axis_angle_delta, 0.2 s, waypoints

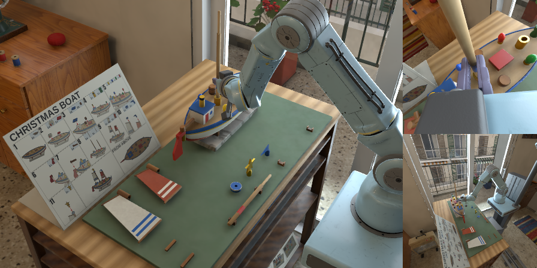R 648 -110 211, 80 -49 -34, -52 -86 0, 10. Base. Camera -31 942 1054, 44 -62 -65, -82 -57 0

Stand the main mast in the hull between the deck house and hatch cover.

position: 0.0 0.0 -0.5; rotation: 0.70 0.64 0.32 0.1; gripper: 0.0
